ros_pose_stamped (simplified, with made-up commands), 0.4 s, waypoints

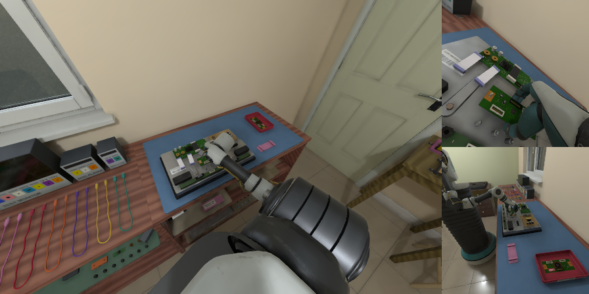R 463 -407 77, 2 0 -100, 97 -25 2, 53, tips 15 14 125, 23 81 126, 7 81 126, -10 41 59, -22 41 53. Base. Head -46 46. Camera 51 -63 713, 48 -50 -72, -72 -70 0
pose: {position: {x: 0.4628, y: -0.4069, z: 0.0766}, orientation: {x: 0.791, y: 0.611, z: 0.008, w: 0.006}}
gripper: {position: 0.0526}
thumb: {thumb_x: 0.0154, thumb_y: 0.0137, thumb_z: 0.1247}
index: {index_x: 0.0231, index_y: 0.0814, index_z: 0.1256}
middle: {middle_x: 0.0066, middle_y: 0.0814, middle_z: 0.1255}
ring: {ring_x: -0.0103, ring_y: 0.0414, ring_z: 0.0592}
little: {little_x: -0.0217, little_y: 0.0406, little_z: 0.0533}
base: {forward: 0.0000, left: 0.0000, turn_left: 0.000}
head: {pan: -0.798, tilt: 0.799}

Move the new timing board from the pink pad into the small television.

pose: {position: {x: 0.4631, y: -0.4062, z: 0.0731}, orientation: {x: 0.791, y: 0.611, z: 0.009, w: 0.006}}
gripper: {position: 0.0378}
thumb: {thumb_x: 0.0144, thumb_y: 0.0197, thumb_z: 0.1237}
index: {index_x: 0.0236, index_y: 0.0786, index_z: 0.1254}
middle: {middle_x: 0.0065, middle_y: 0.0785, middle_z: 0.1252}
ring: {ring_x: -0.0101, ring_y: 0.0413, ring_z: 0.0594}
little: {little_x: -0.0212, little_y: 0.0405, little_z: 0.0535}
base: {forward: 0.0000, left: -0.0001, turn_left: 0.000}
